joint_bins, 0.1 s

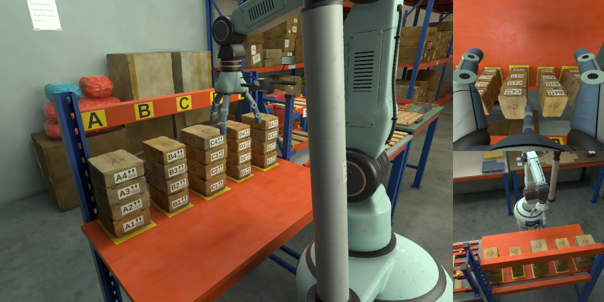R joints -6 -12 112 -1 71 -54, 325 32 329, 0 0 -100, 49 87 0, 142, tips 0 -85 145, 73 43 145, -74 42 145. Torso joints 239. Base. Camera -238 573 545, 68 -63 -37, -68 -73 -2

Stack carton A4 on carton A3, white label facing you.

done
